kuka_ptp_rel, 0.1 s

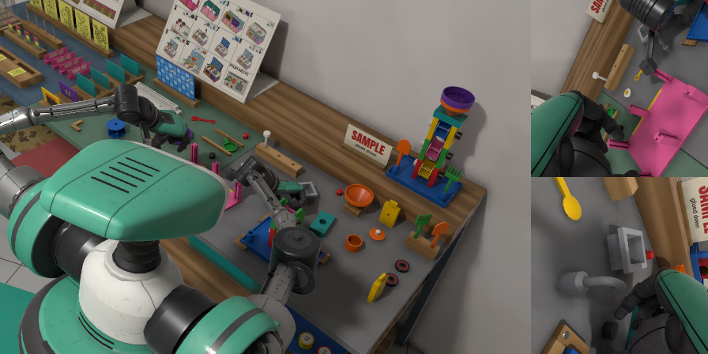R joints 93 -10 -97 49 40 -87 57, 635 41 17, -1 -50 -86, 100 -1 -1, 19, tips 15 23 124, 15 70 125, 6 43 74, -10 40 66, -21 39 60. L joints 67 98 -38 135 82 -66 14, 444 315 200, 11 24 -97, -91 42 0, 21, tips 15 -22 125, 16 -72 126, 7 -43 74, -10 -40 66, -22 -39 60. Torso joints 174. Base. Camera -260 -454 1079, 61 41 -67, 63 -77 10

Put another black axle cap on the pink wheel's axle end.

R: PTP_REL {A1 0.00, A2 0.13, A3 -0.01, A4 0.13, A5 -0.03, A6 0.09, A7 -0.07}
R: GRIP(12.8)
R: SET_thumb({thumb_x 0.0, thumb_y 1.2, thumb_z 0.0})
R: SET_index({index_x 0.0, index_y -1.2, index_z 0.0})
L: PTP_REL {A1 -0.01, A2 -0.05, A3 0.01, A4 -0.01, A5 -0.03, A6 -0.04, A7 0.01}
L: GRIP(20.9)
